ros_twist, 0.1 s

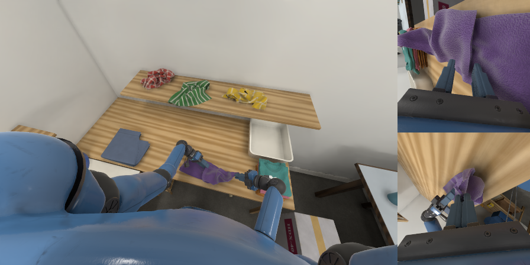R 399 -148 903, 27 67 -69, -67 -39 -64, 4. L 448 56 820, -18 -76 -62, 14 60 -79, 34. Base. Camera 101 17 1716, 56 14 -82, 24 -97 0

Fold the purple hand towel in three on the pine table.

right_twist: {linear: {x: 0.000, y: 0.000, z: 0.000}, angular: {x: 0.00, y: 0.00, z: 0.00}}
right_gripper: {position: 0.005}
left_twist: {linear: {x: -0.013, y: -0.008, z: -0.005}, angular: {x: 0.00, y: 0.00, z: 0.44}}
left_gripper: {position: 0.034}
cmd_vel: {linear: {x: 0.000, y: 0.000}, angular: {z: 0.00}}
